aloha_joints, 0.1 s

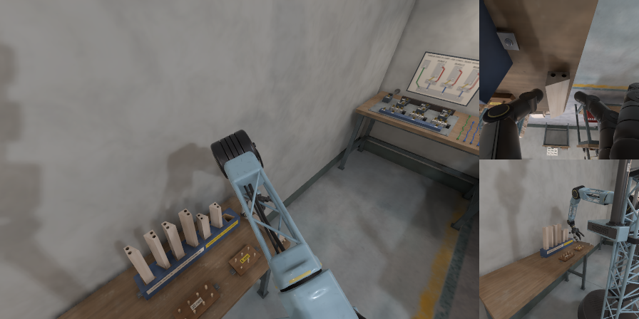R joints -19 71 -20 77 5 62 57, 720 12 47, -41 -29 -86, 59 -81 -1, 58, tips 0 -42 176, 30 123 159, 0 39 178, -30 124 157. Torso joints 579. Base. Camera 25 192 1021, 76 -10 -64, -13 -99 0
[-0.327, 1.233, -0.341, 1.336, 0.095, 1.076, 1.001, 0.38, 0.000, -0.042, 0.176, 0.030, 0.123, 0.159, 0.000, 0.039, 0.178, -0.030, 0.124, 0.157, 0.579, 0.000, 0.000, 0.000]

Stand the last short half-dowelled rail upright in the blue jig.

[-0.324, 1.257, -0.337, 1.325, 0.100, 1.060, 1.004, 0.32, 0.000, -0.037, 0.176, 0.030, 0.125, 0.157, 0.000, 0.034, 0.178, -0.030, 0.124, 0.157, 0.580, 0.000, 0.000, 0.000]
